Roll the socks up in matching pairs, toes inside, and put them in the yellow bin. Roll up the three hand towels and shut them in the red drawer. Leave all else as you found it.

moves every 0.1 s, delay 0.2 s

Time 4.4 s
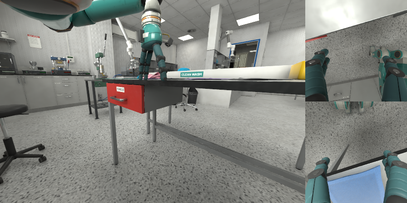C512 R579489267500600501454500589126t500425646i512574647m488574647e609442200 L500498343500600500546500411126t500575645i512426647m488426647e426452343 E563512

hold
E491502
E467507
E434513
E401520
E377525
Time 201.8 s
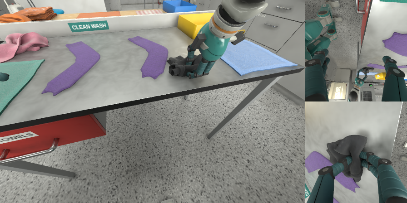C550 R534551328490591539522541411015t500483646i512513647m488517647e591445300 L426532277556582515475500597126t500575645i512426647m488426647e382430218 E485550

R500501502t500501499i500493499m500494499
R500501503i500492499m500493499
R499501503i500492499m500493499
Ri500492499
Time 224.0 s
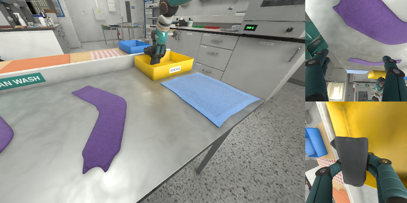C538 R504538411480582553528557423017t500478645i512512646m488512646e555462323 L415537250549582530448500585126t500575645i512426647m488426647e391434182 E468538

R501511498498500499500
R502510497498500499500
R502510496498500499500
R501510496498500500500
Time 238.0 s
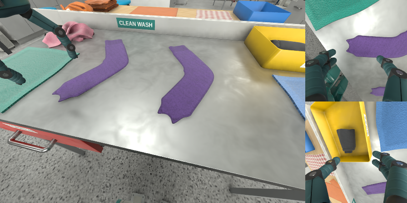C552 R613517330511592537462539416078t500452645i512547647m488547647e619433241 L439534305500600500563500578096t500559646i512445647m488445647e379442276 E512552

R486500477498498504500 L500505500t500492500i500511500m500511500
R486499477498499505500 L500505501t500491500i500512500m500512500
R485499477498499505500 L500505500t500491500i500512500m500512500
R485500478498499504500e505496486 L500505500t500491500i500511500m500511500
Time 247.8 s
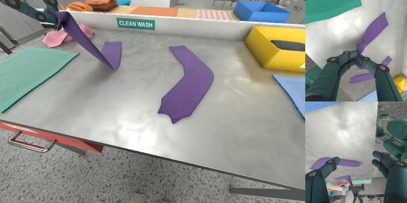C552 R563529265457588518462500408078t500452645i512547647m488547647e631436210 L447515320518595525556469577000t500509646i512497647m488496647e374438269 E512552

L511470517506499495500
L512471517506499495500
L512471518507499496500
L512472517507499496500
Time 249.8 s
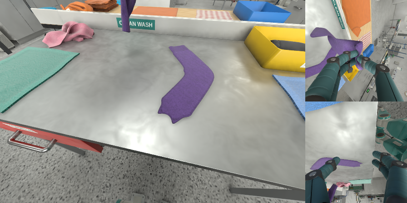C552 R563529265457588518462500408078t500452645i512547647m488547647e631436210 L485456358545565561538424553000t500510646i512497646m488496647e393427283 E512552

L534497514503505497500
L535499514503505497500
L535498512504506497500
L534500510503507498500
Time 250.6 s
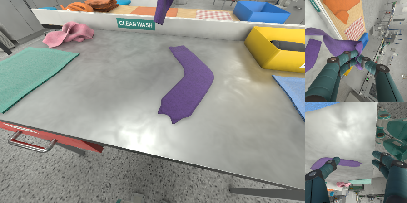C552 R563529265457588518462500408078t500452645i512547647m488547647e631436210 L516455368560557555542418539000t500510646i512497646m488496647e416431296 E512552

L519505504501504500500e517503505
L510502501e508502502
L503500500500501499500e502501500
hold
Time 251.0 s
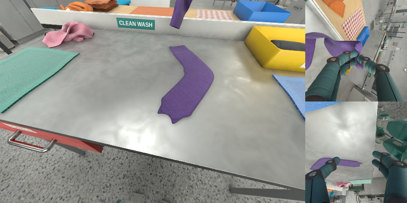C552 R563529265457588518462500408078t500452645i512547647m488547647e631436210 L526457370564558550546418535000t500510646i512497646m488496647e426434300 E512552

hold
hold
hold
hold
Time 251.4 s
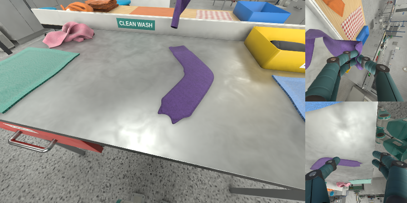C552 R563529265457588518462500408078t500452645i512547647m488547647e631436210 L526458370565557550545418535000t500510646i512497646m488496647e426434300 E512552

hold
hold
hold
hold
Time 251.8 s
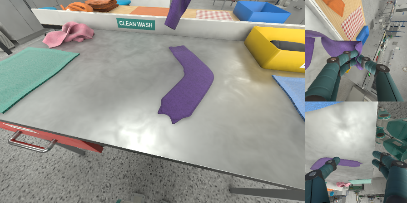C552 R563529265457588518462500408078t500452645i512547647m488547647e631436210 L526458370565557550545418535000t500510646i512497646m488496647e426434300 E512552

hold
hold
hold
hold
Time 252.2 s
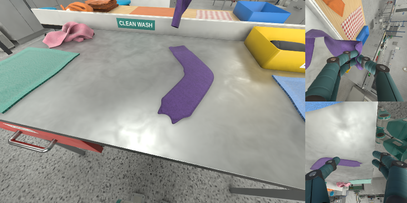C552 R563529265457588518462500408078t500452645i512547647m488547647e631436210 L526458370565557550545418535000t500510646i512497646m488496647e426434300 E512552

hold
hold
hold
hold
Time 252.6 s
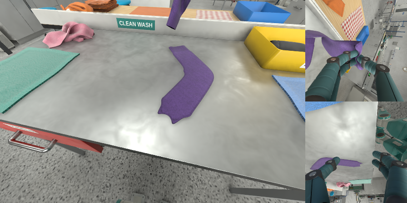C552 R563529265457588518462500408078t500452645i512547647m488547647e631436210 L526458370565557550545418535000t500510646i512497646m488496647e426434300 E512552

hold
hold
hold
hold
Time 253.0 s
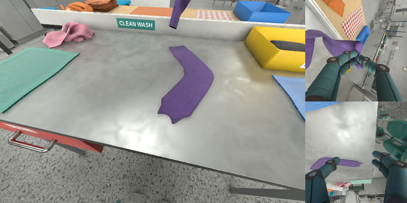C552 R563529265457588518462500408078t500452645i512547647m488547647e631436210 L526458370565557550545418535000t500510646i512497646m488496647e426434300 E512552

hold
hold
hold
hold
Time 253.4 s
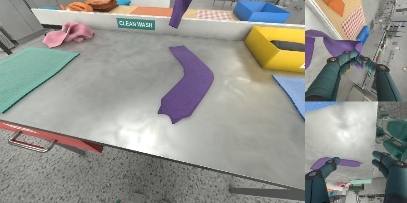C552 R563529265457588518462500408078t500452645i512547647m488547647e631436210 L526458370565557550545418535000t500510646i512497646m488496647e426434300 E512552

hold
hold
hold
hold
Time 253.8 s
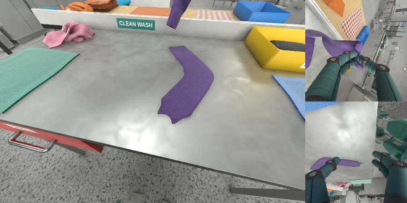C552 R563529265457588518462500408078t500452645i512547647m488547647e631436210 L526458370565557550545418535000t500510646i512497646m488496647e426434300 E512552

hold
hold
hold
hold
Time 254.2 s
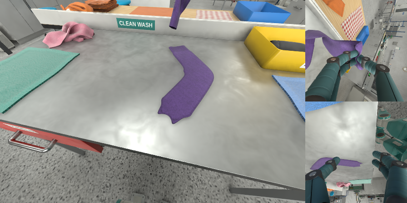C552 R563529265457588518462500408078t500452645i512547647m488547647e631436210 L526458370565557550545418535000t500510646i512497646m488496647e426434300 E512552

L499506500
L499512501500501501500
L499519502
L500523502
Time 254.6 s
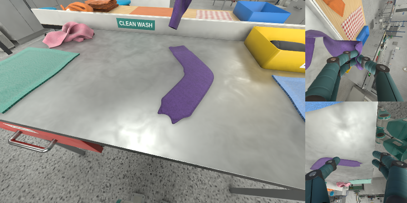C552 R563529265457588518462500408078t500452645i512547647m488547647e631436210 L526460370565557550545418535000t500510646i512497646m488496647e426435300 E512552

L500524500499501501500
L501521497499501502500
L504519493498501503500
L506519488497502503500
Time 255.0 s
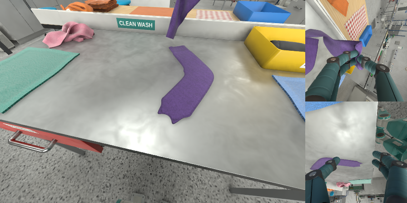C552 R563529265457588518462500408078t500452645i512547647m488547647e631436210 L526469371565559548547419535000t500510646i512497646m488496647e426439301 E512552

L508518483497502503500
L508518481497501504500e504496500
L508517481497501505500
L507516481497501504500
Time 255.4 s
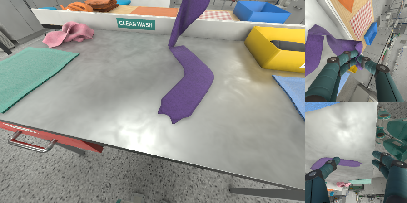C552 R563529265457588518462500408078t500452645i512547647m488547647e631436210 L529477364563564545552423537000t500510646i512497646m488496647e426441302 E512552

L506516482497500504500
L505517483497499504500
L506517482497498504500
L505517482497498504500
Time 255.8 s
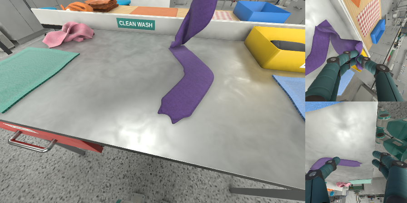C552 R563529265457588518462500408078t500452645i512547647m488547647e631436210 L531484357559569542556427540000t500510646i512497646m488496647e428440302 E512552

L505517482497498504500
L505517482496498505500
L505516482496498505500
L504516481497498504500
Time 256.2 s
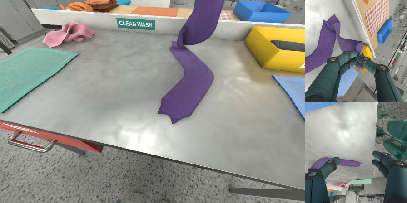C552 R563529265457588518462500408078t500452645i512547647m488547647e631436210 L533492350554574541559433544000t500510646i512497646m488496647e431440302 E512552

L504517481497498504500
L503517481496498504500
L502516482496498504500e509498500
L502517481497498504500
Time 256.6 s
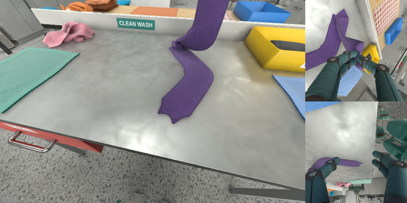C552 R563529265457588518462500408078t500452645i512547647m488547647e631436210 L535499341548579538562439550000t500509646i512497646m488496647e435440302 E512552

L501516482497498504500
L500516482496498505500
L499517482496498505500
L498516482497498504500
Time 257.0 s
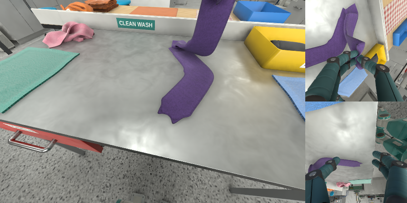C552 R563529265457588518462500408078t500452645i512547647m488547647e631436210 L536507332541584535564446555000t500509646i512497646m488496647e439440303 E512552

L496516483497498504500
L496516483496498504500
L495517483496498504500
L494517483496498504500
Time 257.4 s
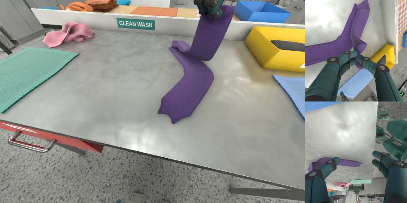C552 R563529265457588518462500408078t500452645i512547647m488547647e631436210 L534514324534588532565453560000t500509646i512497646m488496647e442442303 E512552

L493516483496498504500
L492516483496498504500
L492516483496497504500
L492516483496497504500
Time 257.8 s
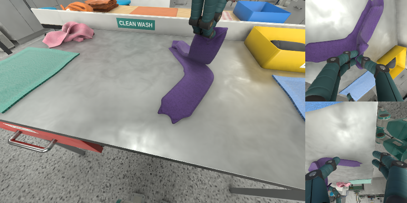C552 R563529265457588518462500408078t500452645i512547647m488547647e631436210 L531522317528592527566461564000t500509646i512497647m488496647e444444303 E512552

L491516483496498504500
L491516484496498504500
L491516483496498504500e503504500
L491515483496498504500e503504500
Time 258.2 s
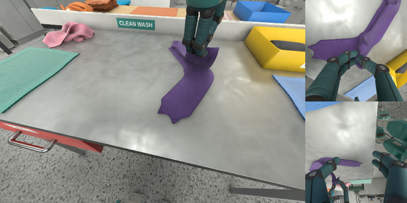C552 R563529265457588518462500408078t500452645i512547647m488547647e631436210 L527529309521595523565469569000t500509646i512497647m488496647e445447304 E512552

L491515483496498503500e503505501
L490516483496498503500
L490515484496498504500
L490513484496499504500
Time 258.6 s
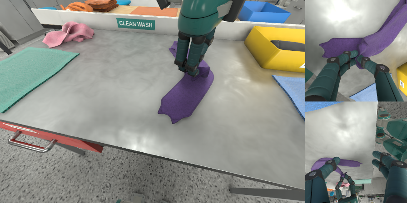C552 R563529265457588518462500408078t500452645i512547647m488547647e631436210 L523536302516597518564476573000t500509646i512497647m488496647e446449304 E512552

L489514483495499504500
L488515484495499503500
L488514484496499503500
L488513485497499503500
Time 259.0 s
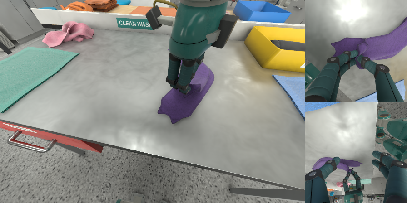C552 R563529265457588518462500408078t500452645i512547647m488547647e631436210 L519541295510599513564484575000t500509646i512497647m488496647e447452304 E512552

L490511488497499503500
L493508491497499502500
L496503495
L499501498
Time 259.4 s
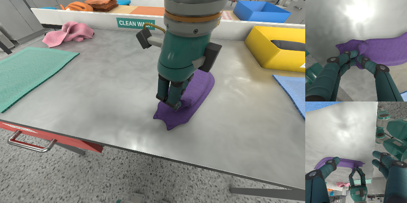C552 R563529265457588518462500408078t500452645i512547647m488547647e631436210 L514547289506600508563490577000t500509646i512497647m488496647e446456304 E512552

hold
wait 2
L499501499
L498501498500500501500
L496502496499501501500
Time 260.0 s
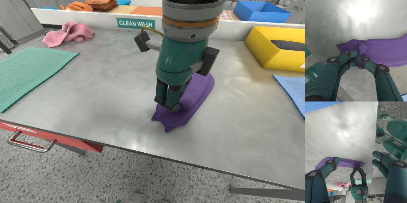C552 R563529265457588518462500408078t500452645i512547647m488547647e631436210 L513548288505600506563492577000t500509646i512497647m488496647e446456304 E512552

L496502494499501501500
L496503493499501501500
L496503493499501501500
L496502495
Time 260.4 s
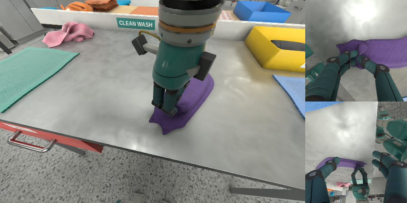C552 R563529265457588518462500408078t500452645i512547647m488547647e631436210 L512549286504600505564493577000t500509646i512497647m488496647e446457304 E512552

L497501497499500501500
hold
hold
hold
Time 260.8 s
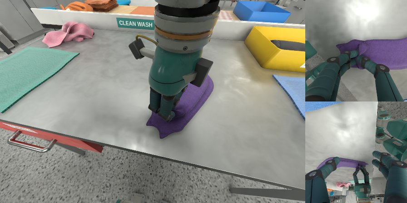C552 R563529265457588518462500408078t500452645i512547647m488547647e631436210 L510550284503600504564495576000t500509646i512497647m488496647e446457304 E512552

Li500509496
Lt500495496i500501498m500503497
Lt500509499i500486500m500488500
Lt500519500i500477500m500478500
Lt500521501i500476500m500476500
Lt500514501i500484500m500484500
Lt500505500i500493500
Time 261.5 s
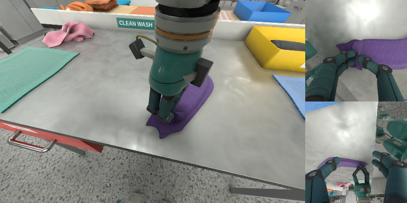C552 R563529265457588518462500408078t500452645i512547647m488547647e631436210 L510550284503600504564495576011t500516645i512487646m488488647e446457304 E512552

hold
hold
hold
L500497500
L501493501499500501500
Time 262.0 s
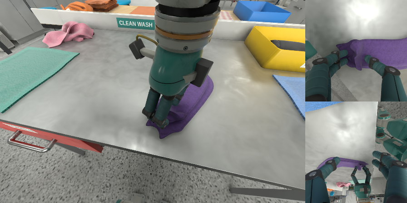C552 R563529265457588518462500408078t500452645i512547647m488547647e631436210 L510550284503600504564495576040t500529645i512472646m488472647e446457304 E512552

L502490502498500501500
L503490503498500501500
L504493505498500501500
L505495506499500501500
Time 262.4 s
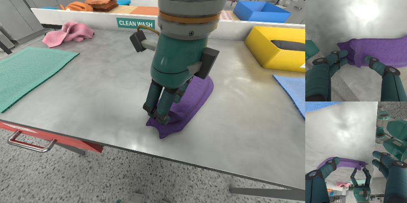C552 R563529265457588518462500408078t500452645i512547647m488547647e631436210 L511546284502600502564497576040t500529645i512472646m488472647e446456304 E512552

L507497508499500501500
L509498510
L509499510
L507499507
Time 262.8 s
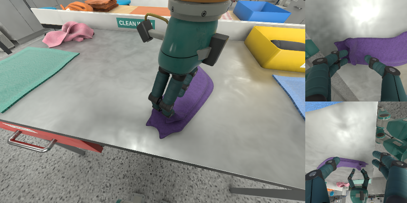C552 R563529265457588518462500408078t500452645i512547647m488547647e631436210 L513544287500600500564500576040t500529645i512472646m488472647e447455304 E512552

L503500504
hold
L500500500
hold
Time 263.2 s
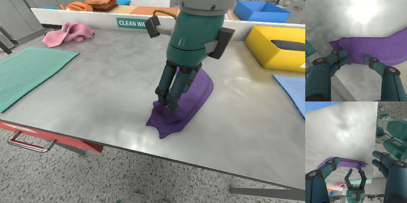C552 R563529265457588518462500408078t500452645i512547647m488547647e631436210 L515544290500600500564500576040t500529645i512472646m488472647e449455304 E512552

hold
L502501502
L504501505
L505502507
L505504508e506501499
L504506506
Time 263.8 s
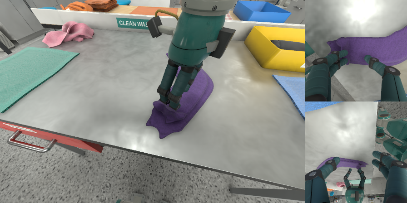C552 R563529265457588518462500408078t500452645i512547647m488547647e631436210 L517544291500600500564500576040t500529645i512472646m488472647e449456304 E512552

L503506504
L502509502
L501510501
L500510500
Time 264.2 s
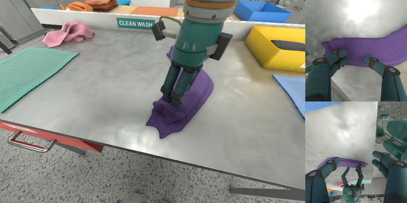C552 R563529265457588518462500408078t500452645i512547647m488547647e631436210 L518547294500600500564500576040t500529645i512472646m488472647e451457304 E512552

L500507501500500500500
L500504501
hold
hold
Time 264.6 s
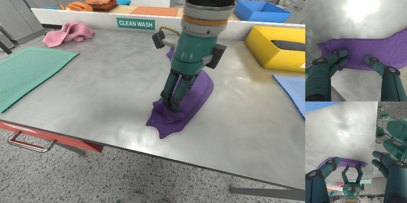C552 R563529265457588518462500408078t500452645i512547647m488547647e631436210 L518551294500600500565500576040t500529645i512472646m488472647e452460304 E512552

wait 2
L500501500
hold
L500502500
hold
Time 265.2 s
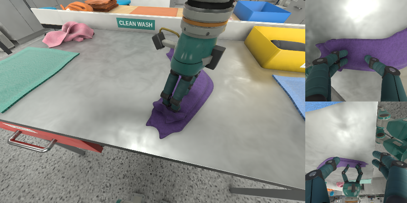C552 R563529265457588518462500408078t500452645i512547647m488547647e631436210 L518551294500600500565500576040t500529645i512472646m488472647e452460304 E512552

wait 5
L500501500
hold
L500502499
hold
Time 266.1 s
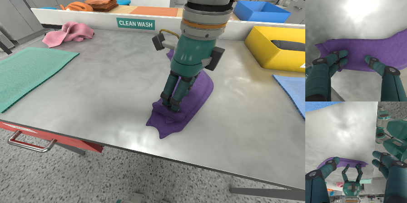C552 R563529265457588518462500408078t500452645i512547647m488547647e631436210 L518552294500600500565500576040t500529645i512472646m488472647e452460304 E512552

L500502500
L500502500
L499502498
L498501495
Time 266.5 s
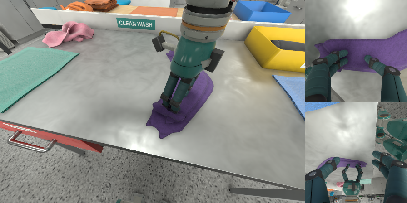C552 R563529265457588518462500408078t500452645i512547647m488547647e631436210 L518552294500600500565500576040t500529645i512472646m488472647e452461304 E512552

L496501492
L494501490500499500500
L494502488
L494502488
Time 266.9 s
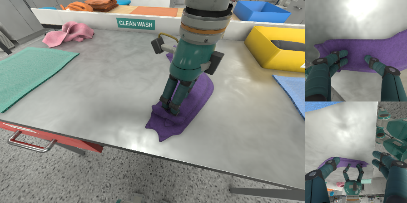C552 R563529265457588518462500408078t500452645i512547647m488547647e631436210 L518552292500600500565500576040t500529645i512472646m488472646e452461304 E512552

L494501488500499501500
L494501488i500499501
L494501488500499500500
L494501488
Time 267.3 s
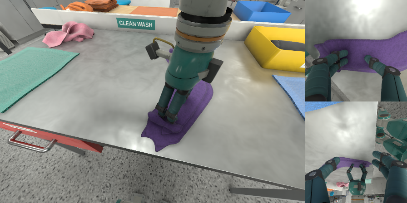C552 R563529265457588518462500408078t500452645i512547647m488547647e631436210 L515553287500600500563500577039t500529645i512473646m488472646e451461304 E512552

L494502489500499500500m500499501
L494502489
L494501488499499500500
L494501488t500501500i500498500
